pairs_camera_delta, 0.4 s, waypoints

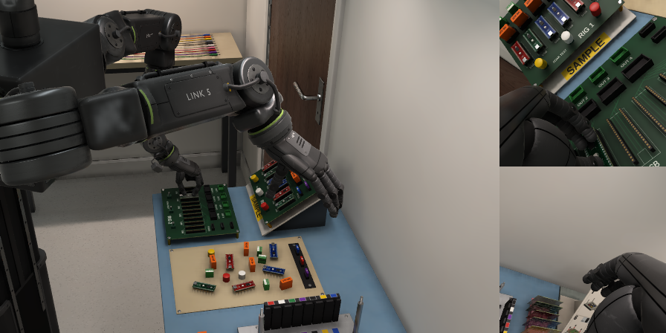R 80 48 892, -3 84 54, 97 16 -19, 81, tips 13 -10 103, 18 89 104, 3 90 105, -11 90 102, -24 88 86. L -174 72 1691, -3 85 53, -98 8 -18, 14, tips 13 -26 105, 20 -52 105, 6 -53 106, -8 -34 55, -18 -32 50. Base. Camera 1020, 3 -84 -54

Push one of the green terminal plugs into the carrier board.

R: position x=+0 y=+0 z=+1 | L: position x=+30 y=-1 z=-53 grip=+16 thumb thumb_x=+0 thumb_y=+8 thumb_z=-1 index index_x=+0 index_y=-9 index_z=+0 middle middle_x=-1 middle_y=-8 middle_z=-1 ring ring_x=+0 ring_y=+0 ring_z=+0 little little_x=-1 little_y=+0 little_z=-1 | base forward=+0 left=+0 turn_left=+0.0
